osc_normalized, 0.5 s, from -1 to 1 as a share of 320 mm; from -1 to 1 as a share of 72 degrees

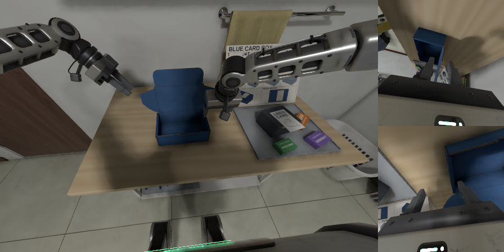R 485 -154 120, 31 -1 -95, 0 100 -1, 80. L 559 177 201, -6 -57 -82, 100 0 -7, 33. Base. Head -6 49. Camera 117 -7 473, 66 -7 -75, -10 -100 0

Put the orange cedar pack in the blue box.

[-0.012, -0.464, 0.020, 0.002, 0.041, -0.210, -0.45, 0.000, 0.000, 0.000, 0.000, 0.000, 0.000, 0.40, 0.000, 0.000, 0.000, 0.000, 0.000]
